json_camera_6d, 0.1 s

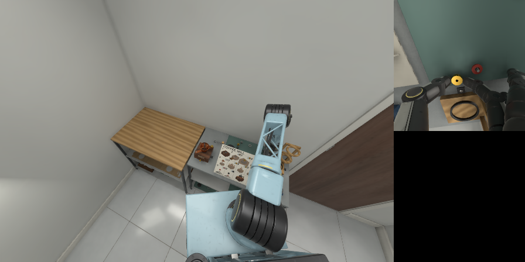R 655 281 1267, 11 65 75, 58 -65 49, 25, tips 0 -31 176, 30 109 169, 0 17 177, -30 108 170. Base. Camera 1187, 0 -64 -77
{"arm": {"position": [0.655, 0.281, 1.267], "rotation": [-0.810, -0.381, 0.447, 0.577, -0.655, 0.488], "gripper": 0.025, "thumb": [0.000, -0.031, 0.176], "index": [0.030, 0.109, 0.169], "middle": [0.000, 0.017, 0.177], "ring": [-0.030, 0.108, 0.170]}, "base": [0.000, 0.000, 0.000]}

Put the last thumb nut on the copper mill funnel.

{"arm": {"position": [0.655, 0.282, 1.267], "rotation": [-0.810, -0.380, 0.447, 0.577, -0.656, 0.487], "gripper": 0.045, "thumb": [0.000, -0.041, 0.176], "index": [0.030, 0.119, 0.162], "middle": [0.000, 0.030, 0.177], "ring": [-0.030, 0.119, 0.162]}, "base": [0.000, 0.000, 0.000]}
